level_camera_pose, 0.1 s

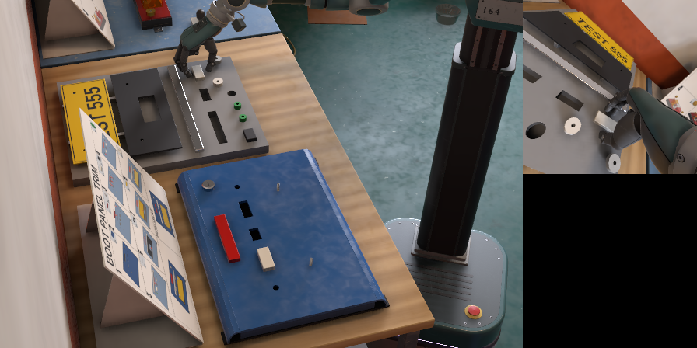R -149 1229 1708, 0 100 -1, -96 -1 -27, 38, tips 14 20 124, 24 73 126, 6 73 126, -10 41 66, -21 40 59. Base. Camera 1271, 1 68 73, 100 -1 0
R463807677500600499404499473038t500500500i500500500m500500500r500500500l500500500 B500500500

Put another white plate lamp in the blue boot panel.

R463809677499600499404499473038t500500501r500500499l499500499
